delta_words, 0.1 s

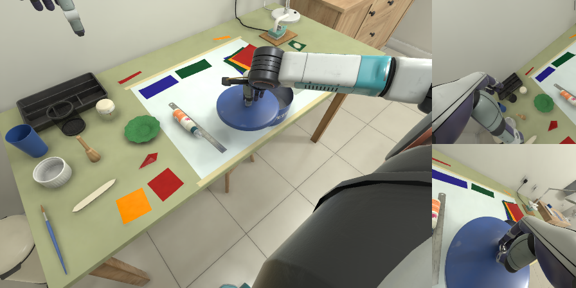R 98 485 517, 0 100 1, 4 -1 100, 12, tips 15 34 121, 21 62 123, 4 61 123, -12 57 120, -27 59 108. L -247 168 386, 0 100 0, 63 0 -78, 93, tips 15 10 122, 21 -103 119, 4 -105 123, -13 -106 119, -28 -102 98. Camera 638, 0 81 58, 100 0 0

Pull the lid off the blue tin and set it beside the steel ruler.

R left 29 down 13 near 39 tipaway 0 close 12t501516494i500492498m501493497l500500500 L right 0
